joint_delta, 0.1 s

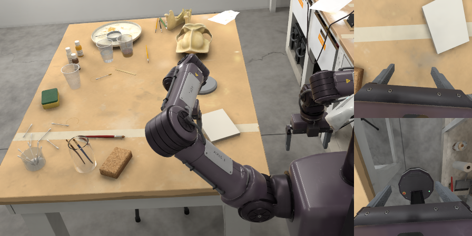R joints 134 12 -105 109 -71 39 -172, 375 16 19, 0 0 -100, 0 -100 0, 110. L joints 3 140 2 107 -71 48 109, 405 412 87, 7 -3 -100, -15 -99 2, 92. Torso joints 563. Camera -561 350 941, 77 6 -64, 1 -100 -9

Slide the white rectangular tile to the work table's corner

R500500500501500500500500 L470462552511543465493472
